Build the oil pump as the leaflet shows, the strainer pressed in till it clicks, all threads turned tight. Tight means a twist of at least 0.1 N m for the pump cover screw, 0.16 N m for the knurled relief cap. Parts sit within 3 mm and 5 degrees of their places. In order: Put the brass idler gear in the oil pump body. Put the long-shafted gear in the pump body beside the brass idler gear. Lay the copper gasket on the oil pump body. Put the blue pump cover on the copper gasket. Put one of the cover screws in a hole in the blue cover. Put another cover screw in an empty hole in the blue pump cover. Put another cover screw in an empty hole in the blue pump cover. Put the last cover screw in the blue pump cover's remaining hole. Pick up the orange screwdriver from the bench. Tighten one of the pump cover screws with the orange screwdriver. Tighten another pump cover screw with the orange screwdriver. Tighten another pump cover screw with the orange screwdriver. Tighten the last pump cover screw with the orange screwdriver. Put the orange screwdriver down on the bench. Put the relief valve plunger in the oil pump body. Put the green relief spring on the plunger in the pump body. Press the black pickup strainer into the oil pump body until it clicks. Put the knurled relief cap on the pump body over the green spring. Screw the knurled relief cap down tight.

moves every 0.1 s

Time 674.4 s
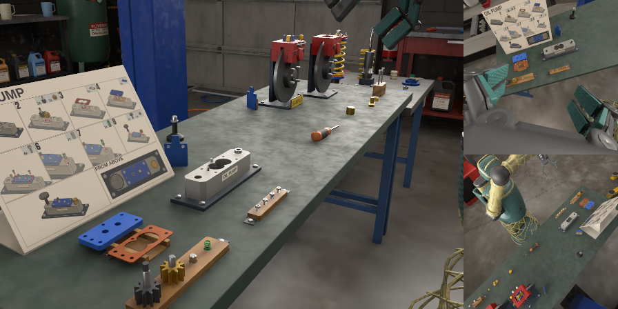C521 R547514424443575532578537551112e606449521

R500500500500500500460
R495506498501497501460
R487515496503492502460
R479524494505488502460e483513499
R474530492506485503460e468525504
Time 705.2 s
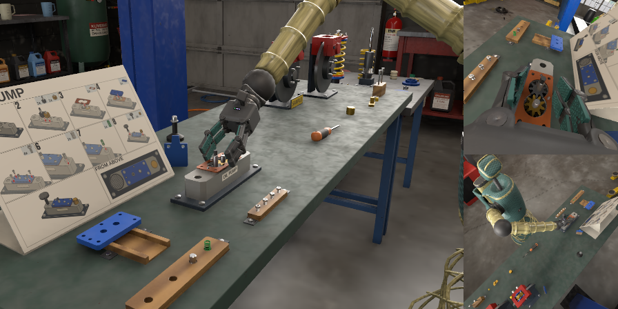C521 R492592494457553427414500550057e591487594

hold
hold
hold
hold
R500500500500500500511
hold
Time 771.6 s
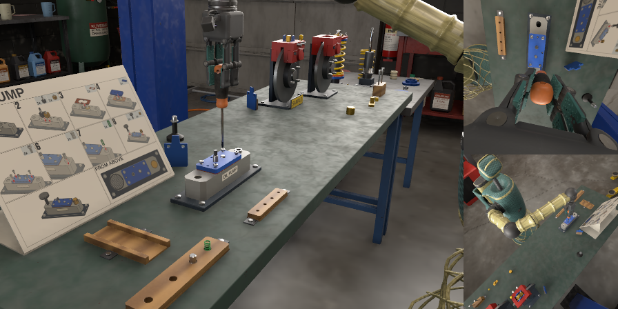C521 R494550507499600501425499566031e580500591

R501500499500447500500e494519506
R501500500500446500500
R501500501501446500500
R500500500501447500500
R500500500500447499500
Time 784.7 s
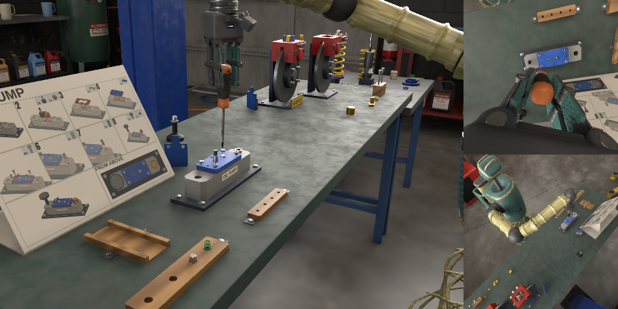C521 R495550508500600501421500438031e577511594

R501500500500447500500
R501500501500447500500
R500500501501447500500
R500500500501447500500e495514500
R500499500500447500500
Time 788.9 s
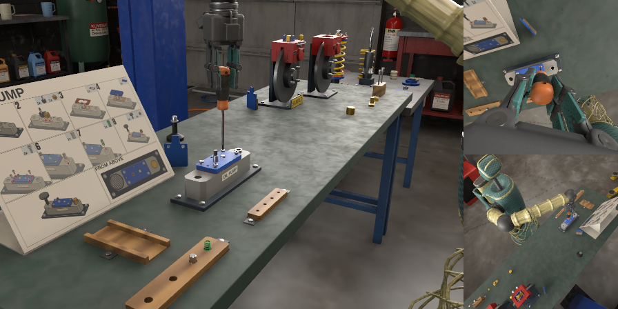C521 R494552509499600500590501543031e587484586

R501495500
R501496500501496499500
R500498499500478500500
R499499499500459500500
R499500499500449499500
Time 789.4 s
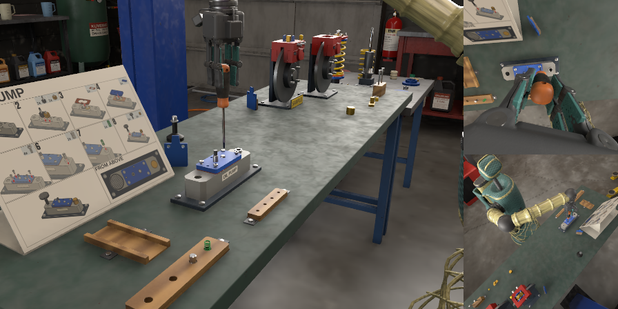C521 R494550509499600501580500560031e586486587

R499500499500447499500
R500500498500447500500
R501500499500447500500
R501500499500447500500
R501501499500447500500e492520507
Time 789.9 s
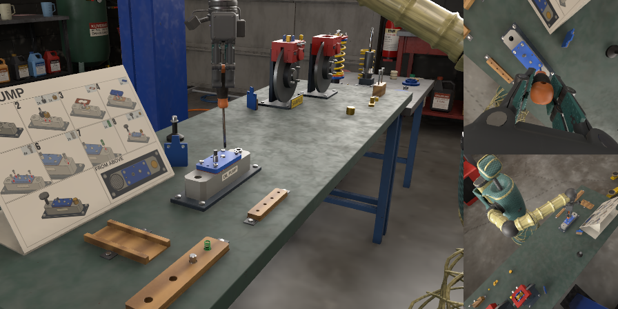C521 R494550508499600501484499599031e582496591

R500500498500447500500
R501500499501447500500
R501500499501447500500
R501500499500446499500
R501500499500447499500
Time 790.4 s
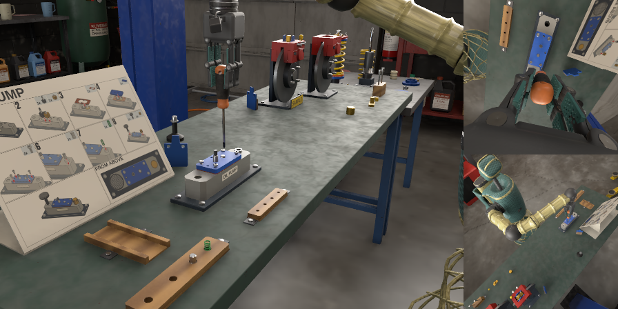C521 R495550508499600501409499540031e579505593

R501500499500447500500
R501499499500447500500e495517503
R501500500501447500500
R501501501501447500500
R502500500500447499500
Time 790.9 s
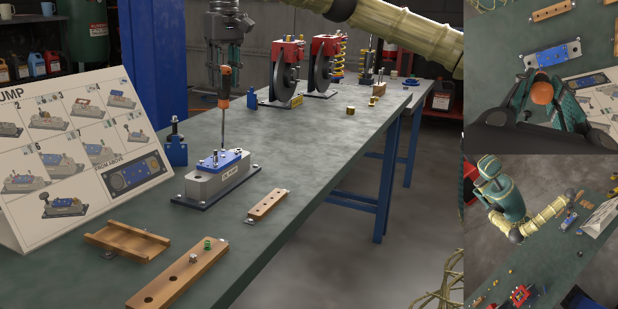C521 R495550508499600501416500446031e577513595

R501499500500447499500
R500500500500447500500
R500501501501447500500
R500499501500447500500e496513501
R500499500500447500500
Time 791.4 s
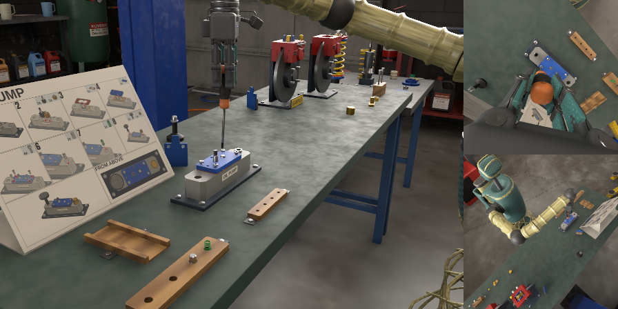C521 R495550509499600501488501401031e575519595

R500501500500450500500
R500500500501469500500
R500499500501489500500
R500499499500498500500
hold
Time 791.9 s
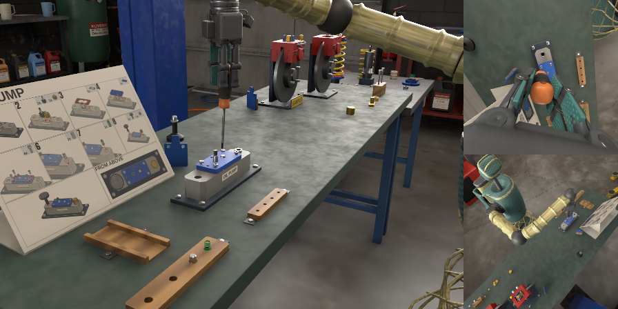C521 R495550509499600501545501411031e574521595

R501500500
R501500499
R501500499e502493500
R501502499e503490500
R501503499e504490501
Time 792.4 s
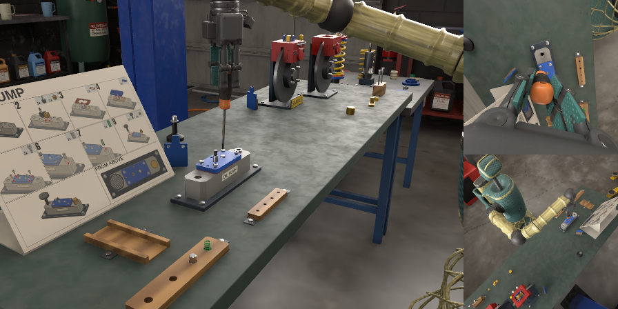C521 R495551508499600501545501410031e575519595

R501504500e503493501
R500503500500503500500e501497500
R500503500500522500500e501497500
R500503499500542500500
R500503499500552500500
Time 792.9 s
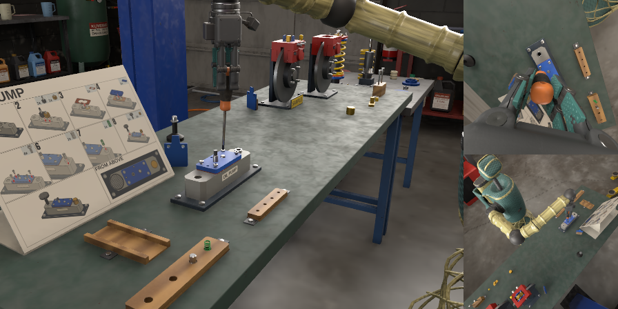C521 R496552508499600500515500401031e576515596

R499503499501554500500
R499503500501554500500
R499503500501554500500
R499503501501554500500
R499503501501554500500e503488496
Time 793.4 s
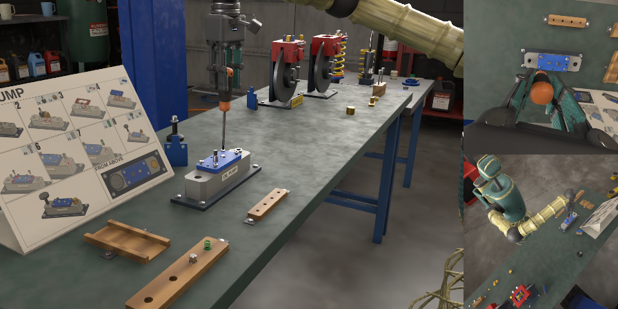C521 R496552507499600499433499426031e578508595

R499503501501554499500
R499503501501554499500
R499503501501554499500
R499503501501554499500
R499503501501554499500
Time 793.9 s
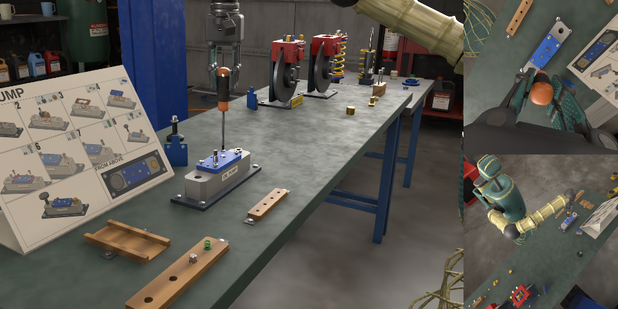C521 R495552507499600500403499525031e581500592

R499503501501554499500
R499503501501553500500
R499502501501554500500
R499502501501554500500
R499502502501554500500
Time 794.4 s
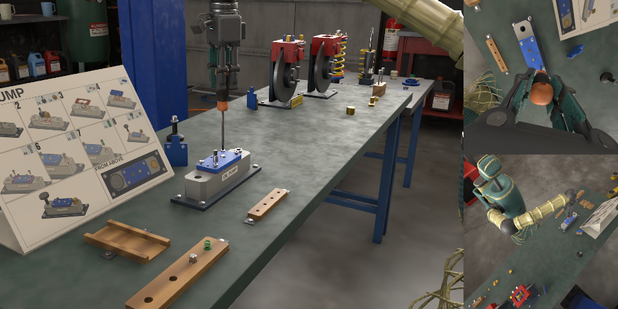C521 R495552508500600500459500591031e584491588

R500502502501554500500
R500502502501554500500e506482490
R500502502502553500500
R500502502502553500500
R500502501502553499500
